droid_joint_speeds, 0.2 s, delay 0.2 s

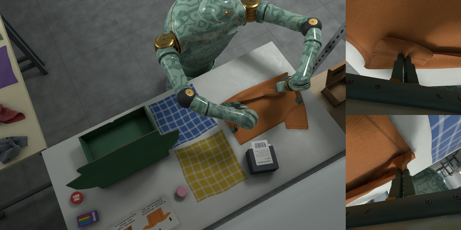R joints 117 13 -108 67 -93 139 -158, 495 -82 845, -73 -2 -68, -23 -93 28, 4. L joints 123 35 -103 86 158 -122 76, 545 199 853, -34 0 -94, -26 -96 10, 4. Torso joints 137. Base. Camera 938 -533 2210, -35 13 -93, 44 89 -5

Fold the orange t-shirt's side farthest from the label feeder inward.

[0.03, 0.20, 0.25, 0.51, 0.00, -0.31, 0.46, 0.94, 0.30, 0.29, 0.02, 0.75, -0.22, 0.29, 0.52, 0.95, 0.000, 0.000, 0.000, 0.00]
